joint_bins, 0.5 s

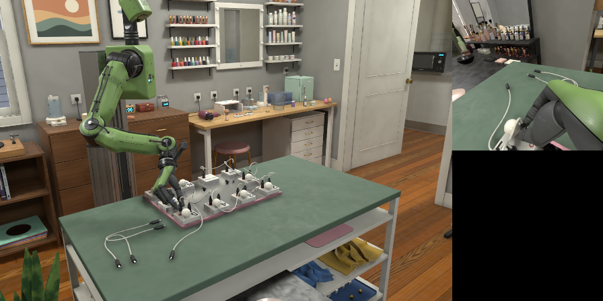R joints -9 50 93 -76 145, 420 -585 903, 59 -25 -77, -47 -88 -7, 0, tips 14 35 125, 16 57 126, 7 44 65, -10 42 58. Torso joints 783. Base. Camera 769 -1617 1415, -17 94 -29, 98 17 -2

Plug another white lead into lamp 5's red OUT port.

127 128 128 129 128 0 128 128 128 128 128 128 129 128 128 129 128 128 128 128 128 128
